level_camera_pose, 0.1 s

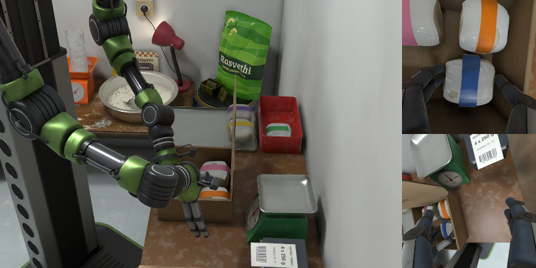R 16 911 931, 41 88 25, -20 35 -91, 126, tips 0 -75 146, 12 74 147, -12 74 147. L -52 1048 1128, 34 93 -16, -5 -15 -99, 94, tips 0 56 145, 12 -55 147, -12 -54 147. Base. Camera 1098, 0 60 80, 100 0 0
R504728483541588525480535409126t500500500i500500500m500500500 L487762532534593484495485401094t500500500i500500500m500500500 B500500500

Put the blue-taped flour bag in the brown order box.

L486749534532594485498485401092t500498500m500499500
